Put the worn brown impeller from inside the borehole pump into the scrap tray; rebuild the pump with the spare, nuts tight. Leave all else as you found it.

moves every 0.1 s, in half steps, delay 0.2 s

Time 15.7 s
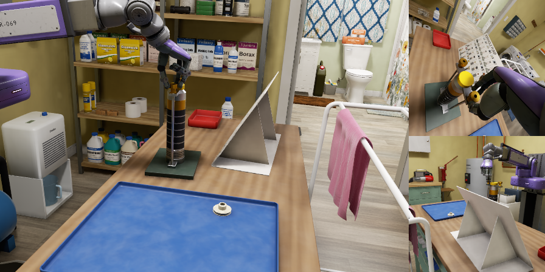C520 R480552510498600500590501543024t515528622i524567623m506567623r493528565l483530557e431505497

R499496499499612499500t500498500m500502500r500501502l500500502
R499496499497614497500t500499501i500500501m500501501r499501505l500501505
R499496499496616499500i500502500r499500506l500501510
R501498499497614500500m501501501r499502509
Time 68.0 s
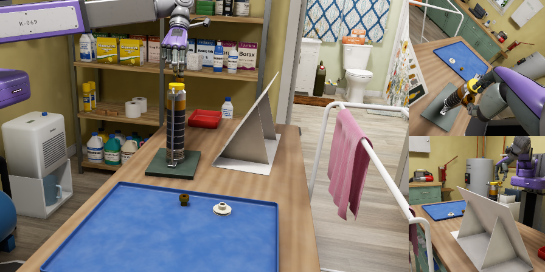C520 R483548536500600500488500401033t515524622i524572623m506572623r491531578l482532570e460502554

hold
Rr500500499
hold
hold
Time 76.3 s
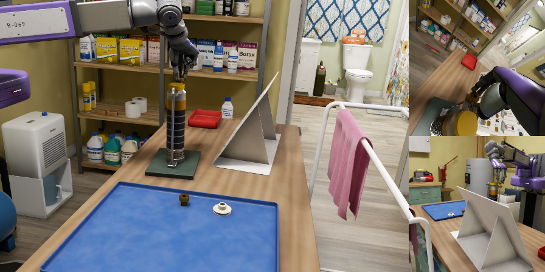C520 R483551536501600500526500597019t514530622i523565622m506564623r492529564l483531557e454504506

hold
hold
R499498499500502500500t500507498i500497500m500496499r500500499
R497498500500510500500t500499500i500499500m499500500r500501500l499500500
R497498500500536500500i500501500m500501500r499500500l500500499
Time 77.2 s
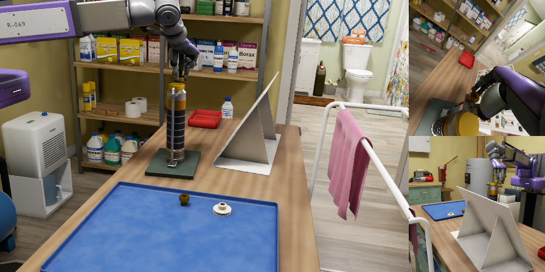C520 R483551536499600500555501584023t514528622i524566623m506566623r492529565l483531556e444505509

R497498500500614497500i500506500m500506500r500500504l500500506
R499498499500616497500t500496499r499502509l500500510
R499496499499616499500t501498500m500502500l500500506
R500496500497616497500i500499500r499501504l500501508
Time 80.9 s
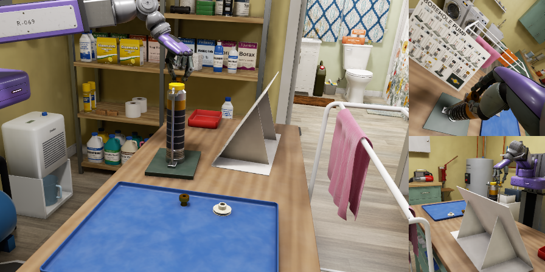C520 R483551536498600499598502479019t515530621i524564623m506564622r492528567l483531558e432505530

R499498499503384500500
R499496499503384500500
R499496499503390500500
R499498499503400500500
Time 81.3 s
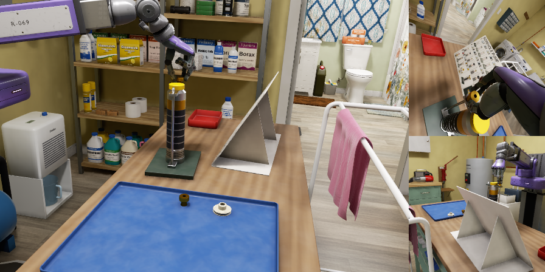C520 R483551536499600498576501564019t516530622i524564623m506564622r492528565l483531557e442504511

R499496499504426501500
R499496499503462503500
R496498499501490501500
hold
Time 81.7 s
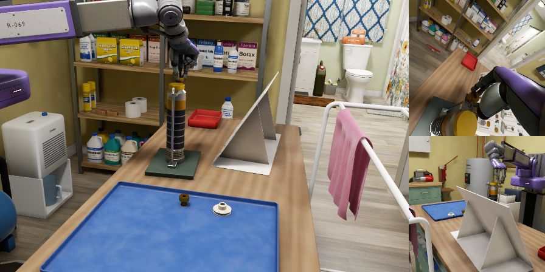C520 R483551536501600500529500596019t516530622i524564623m506564622r492528565l483531557e453504506

hold
R497498497500502500500t501511497i499494499m500496499
R497498497500510500500t500504499i500498500m500499500r500500499
R496498499500538500500t500499500i500501500m500501500r500500499
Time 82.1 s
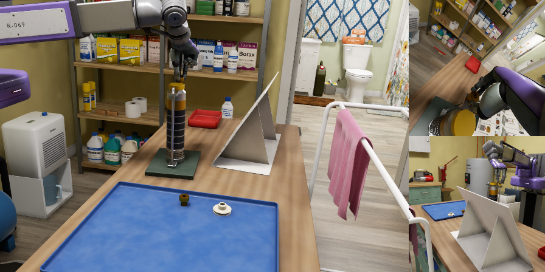C520 R483551536500600500524500597019t516530622i524564623m506564622r492528565l483531557e455504506

R497498500500568500500r499500500
R497498500500594500500t501499500i500501500r499500500
R499498499500610500500i500501500m500500499r500500499
R497498497499616499500t501497500i500503500m500502500r500500499
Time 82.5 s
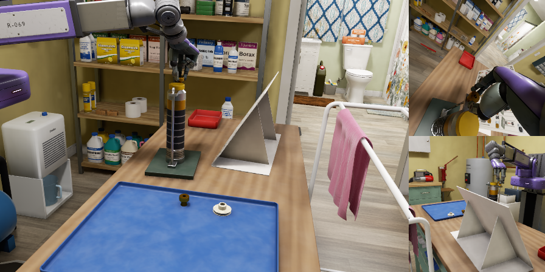C520 R483551536499600500554500584023t515528622i524565623m506566623r492528566l483531557e444505509

R497498497499616499500t500495500i500505500m500506500r500500503l500500503
R499496499498614496500t500496500i499505499m500506500r500501506l500500505
R500496500498616496500r500501506l500499507
R500496500497616497500m500501500r500500505l499501508
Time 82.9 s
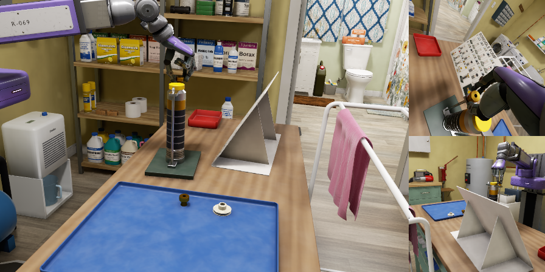C520 R483552536498600501598502521030t516525622i524569623m506570623r492528567l483531558e432505522

R500496500499616499500i500501500r500501503
R499496499499614499500t499500500r500501503l500501504
R500498497497616500500l500501502
R501498499497616500500r500501502l500501502
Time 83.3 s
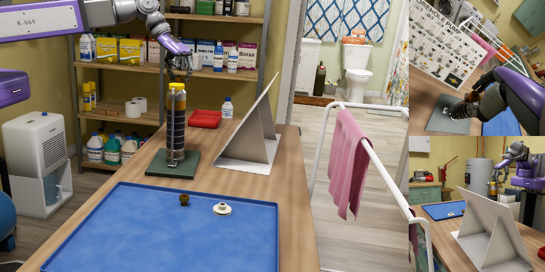C520 R483551536499600502582501443033t516524622i524572623m506572623r492529574l482531566e436504540

R500496500497614500500r499501502l500501502
R499496499499604501500l500501502
R500498497497588503500
R500498497497556503500r500501501l500500502
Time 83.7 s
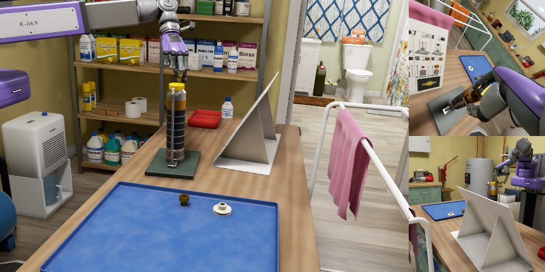C520 R483551536501600501518501402033t515524622i524572623m506572623r491531577l482532568e453504552

hold
hold
hold
Rt500504500i500498500m500497500
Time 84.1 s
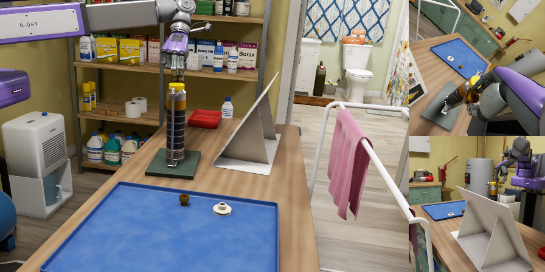C520 R483551536500600500485500401033t515524622i524572623m506572623r491532578l481532570e460504554

Rt500507500i500495500m500494500
Rt500505500i500492500m500491500
Rt500505500i500491500m500495500
Rt500499499i500496500m500495500
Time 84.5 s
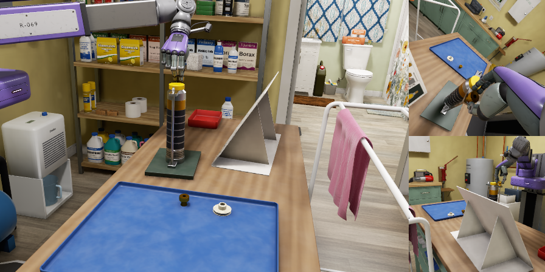C520 R483551536500600500485500401024t515528622i524567623m506566623r491532579l481532570e460504554

Rt500503499i500501500m500499500
Rt501509497i499498499m500496498r500499497l501500499
Rt502516495i499495498m500494497r500499496l502499496
R499498499501482499500t501512497i499496499m500495498r500499496
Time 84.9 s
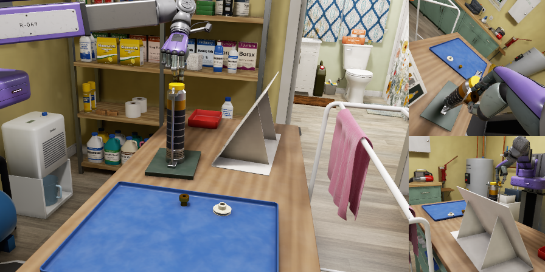C520 R483551536500600500485500401022t515528622i524565623m506564623r491532578l482532570e460504554

R499498499501450499500i499495499r500499496l502499496
R497498497501418499500m500495498r500499496l502499496
R497498497500398500500t501511497i499494499m500494498r500499496l501499496
R499498499500390500500t501513496m500493498r500499496l501499496
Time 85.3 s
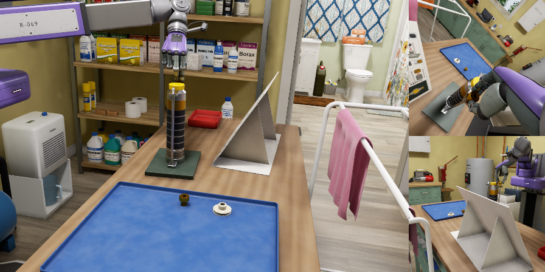C520 R483551536500600501517501401020t515529622i523565623m506564623r491530574l483531565e452504552

R499498499500386497500t500514495i499493498m500493497r500499496l501500497
R499498499503384497500m500492497r500499496l501500497
R499498499501384499500r500499496
R499498499501384499500r500499496l500500498
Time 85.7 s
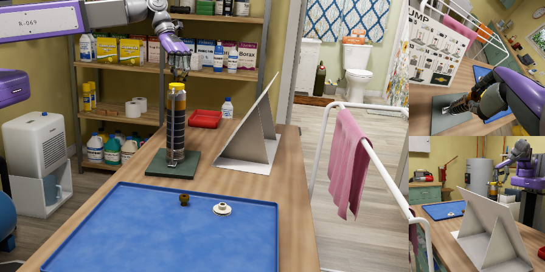C520 R483551536499600500582501442019t515530622i523565623m506564623r492529570l484530560e435504539

R497498497503386497500
R497498497504384498500r500500496l500501499
R497498497504386498500
R499498499503386500500
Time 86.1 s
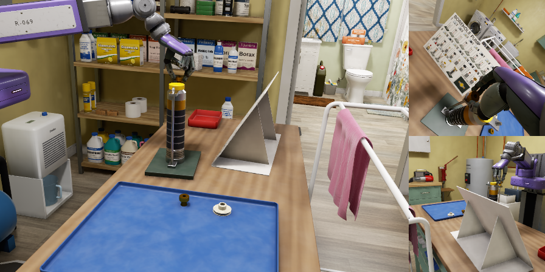C520 R483551536499600499598501520019t515530621i524565623m506564623r492528567l483530558e432505521

R499498499503386500500
R499498499503388500500t502513496r500501497
R499496499504400501500
R499496499503428503500
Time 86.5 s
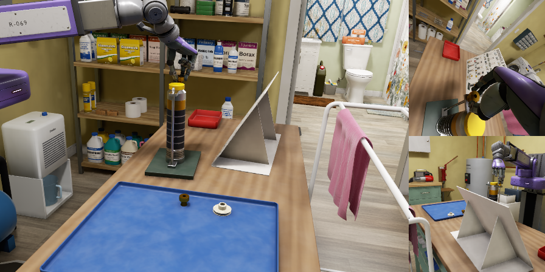C520 R483551536501600499554501584019t514530621i523565622m506564623r492529565l483531557e446504508

R499496499501464501500
R496498499
hold
R496498499501500501500
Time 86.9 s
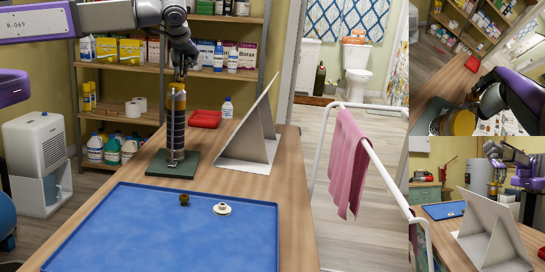C520 R483551536501600500524500597019t515530622i523565622m506564623r492529564l483531557e455504506

hold
hold
R496498499500502500500t501511497i500495499m499494498r500500499
R496498499500510500500t500504499i500498500m500498499l501500500
R496498499500538500500t500499500i500501500m500501500r499500500l500500499
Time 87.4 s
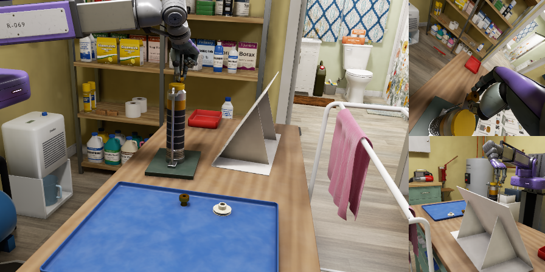C520 R483551536500600500524500597019t515530622i523564622m506564623r492529564l483531557e455504506

R497498497500568500500r499500500l499500500
R497498497500594500500t501499500i500501500m500501500r500500499l500500501
R499498499500608500500t501499500i500501500r501500500
R497498500500614500500t501497500i500503500m500502500l501500500
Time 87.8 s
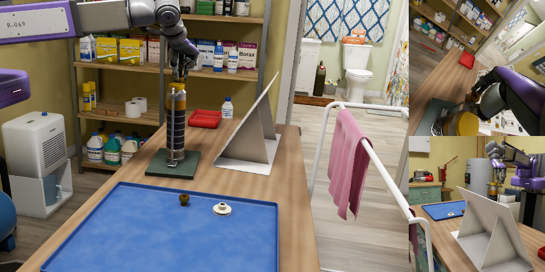C520 R483551536500600500554500584023t514528622i524566623m506566623r492529564l482531556e444505509

R497496500499616499500t500496500i500504500m500504500
R499496499497616497500m500504499
R499496499498616496500i500501500m500501500
R499496499498614496500m500502500r499501505l500499505
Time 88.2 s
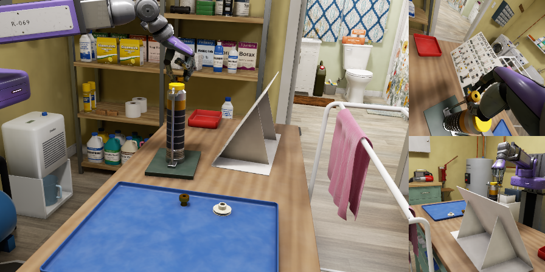C520 R483552536498600500598502520029t515525622i524569623m506569623r493529564l483531556e432505523

R500496500499616499500i500501500r499501506l500500508
R501498499497616500500l500500508
R501498499497616500500r499500506l500502508
R501496499497616500500i500501500r499500505
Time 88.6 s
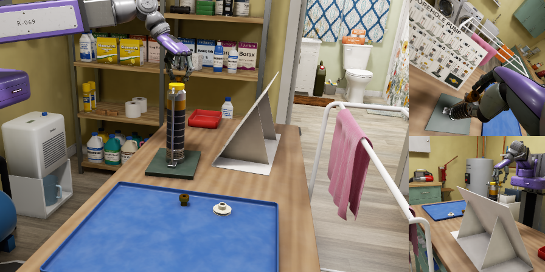C520 R483551536499600501583502444032t515524622i524570623m506571623r492530570l483530562e436504540

R500496500497614500500r500500505l500501505
R500498497497604500500r500501503
R500498497497590500500l500501502
R500496497499556501500l500501502
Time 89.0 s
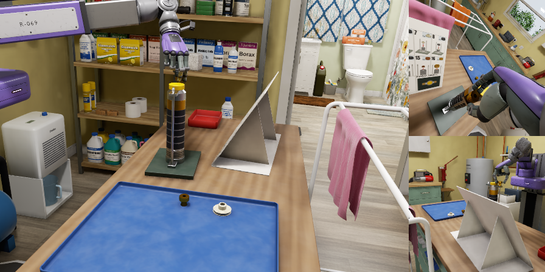C520 R483551536500600501518501402033t515524622i524571623m506571623r492530577l482531568e453504552

R499496499499524501500
hold
hold
hold
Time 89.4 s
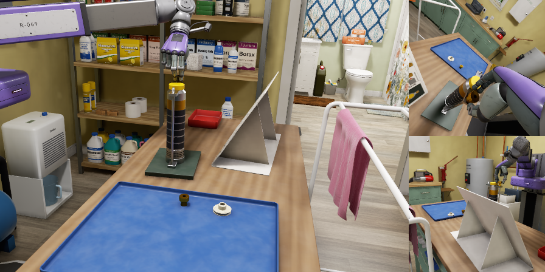C520 R483551536500600500485500401033t515524622i524571623m506572623r492531578l482532570e460504554

Rt500503500i500498500m500497500
Rt500507500i500495500m500493500
Rt500510500i500492500m500490500
Rt500504500i500492500m500495500
Rt500498500i500496500m500499500
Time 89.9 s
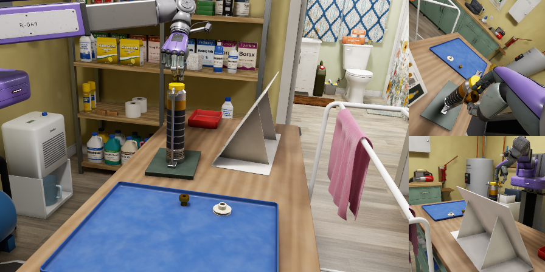C520 R483551536500600500485500401025t515528622i524568623m506567623r491531578l482532570e460504554

Rt501504499i499500500m500497499
Rt501511497i499498499m500495498r500499497l501500498
Rt501514496i499497499m500494498r500499496l501499496
R499500499500482500500t501512496i499496499r500499496l502499496
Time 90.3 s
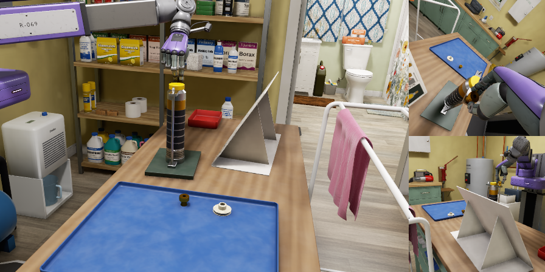C520 R483551536500600500485500401022t515528622i524565623m506565623r491531578l482532570e460504554

R500500497500450500500t501512497i499494499m500493498r500499496l502499496
R498498496501418499500t501512497r500499496l501500496
R498498496501398499500r500499496l501499496
R499498499501390499500t502514495m499492497r500499496l501499496
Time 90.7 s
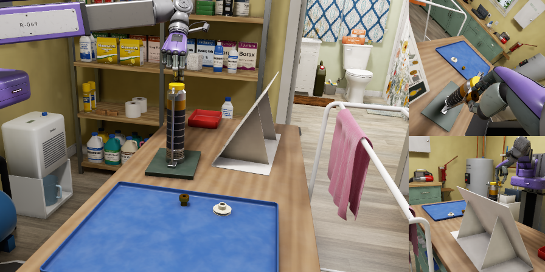C520 R483551536499600500508500400020t515529622i523565623m506564623r492530574l484531565e452504552

R499498499501384499500t501516495i499493498r500499496l501500496
R499500499501384499500r500499496
R499500499501384499500t501516495i499492498m500492497r500499496
R499498499503384497500r500500496l500500498
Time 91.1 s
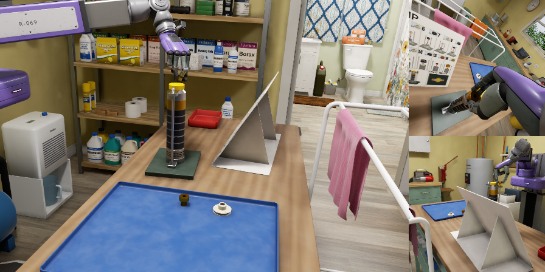C520 R483551536498600500576501434019t515530622i523565623m506564623r492529569l484530559e435504539

R499498499503386497500
R499498499503386497500
R499498499503386500500t501515495r500500497
R499498499503384500500
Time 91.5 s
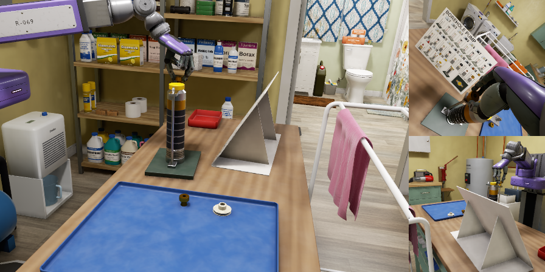C520 R483551536499600499600501509019t515530622i523566623m506564623r492528566l484531557e432505521

R497498500503386500500
R497498500504390501500
R497498500504402501500
R499498499503428500500
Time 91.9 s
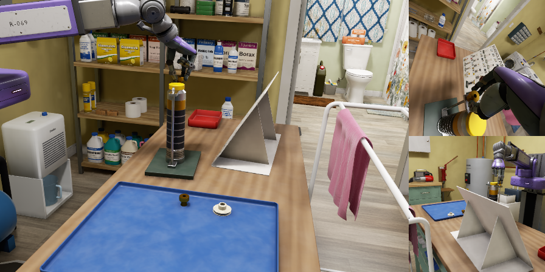C520 R483551536500600499562501578019t514530622i523565623m506564623r492528565l484531556e446504508

R497498500501464501500
R496498499
hold
hold
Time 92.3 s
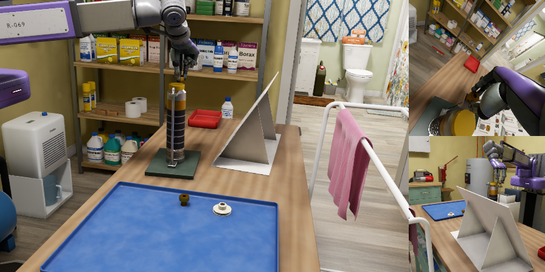C520 R483551536500600500524500597019t514530622i523565623m506564623r492528565l484531556e455504506

R496498499500500500500
hold
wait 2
R496498499500504500500t501510497i500496499m500495498
R496500499500512500500t500502500i500499500m500499500r500500499
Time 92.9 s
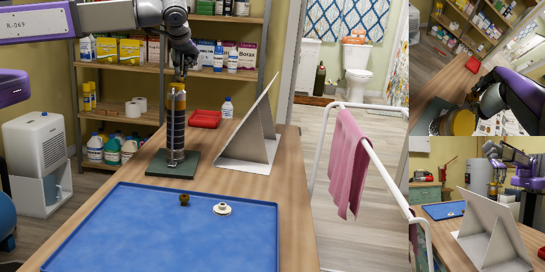C520 R483551536500600501524500597019t514530622i523565623m506564623r492528565l484531556e455504506

R496500499499538499500t500499500i500501500m500501500r500500499
R496500499497568500500r499500500
R496498499500596500500t501500500i500501500m500501500r499500500
R499498499500610500500t501499500i500502500m500501500r500500499
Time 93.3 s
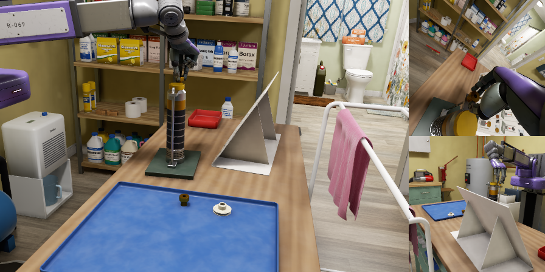C520 R483551536499600500546500589023t513528622i523566623m506565623r492528565l484531556e449505507

R497496497499616499500t501496500i500504500m500504500r500500499
R499496499497616497500t501495499i500506500m500506499r500501504l499500504
R499496499498616496500i500504500r500501506l499500505
R500496500498618496500t500498500r500501506l499501510
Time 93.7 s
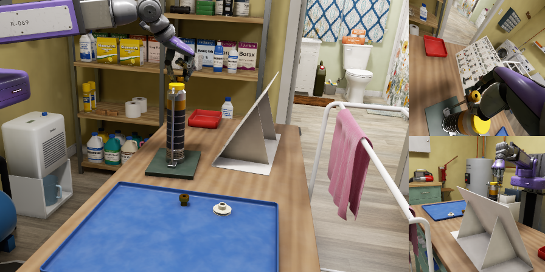C520 R483552536498600500592502540028t514526622i524569623m506568624r492528565l484531556e437505515

R500496497497618497500m501500500r499502508l500501507
R501496499497616497500r500501504
R501496499497616497500r500501503l500501502
R501496499497616497500r500501502l500501502
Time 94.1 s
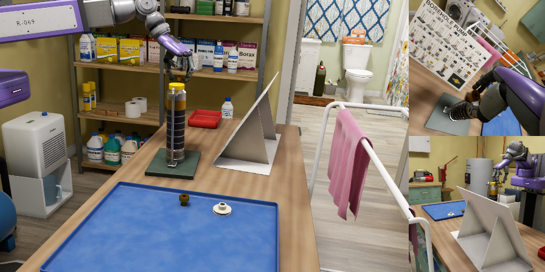C520 R482552536498600501588502452034t515523622i524572623m506572623r491530575l482531566e434505536

R501496499496616499500r500501503l500501505
R501496499497614500500
R500496497497604500500
R500496497497588500500
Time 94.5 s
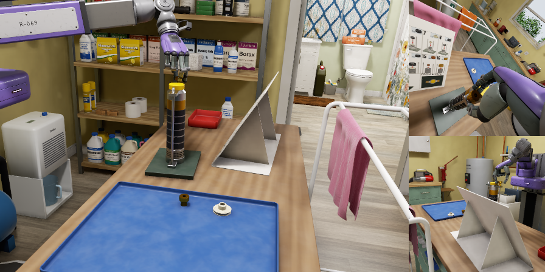C520 R483552536500600501527501404033t515523622i524572623m507571623r492531578l482532570e449504551

R500496497497556500500
hold
hold
hold
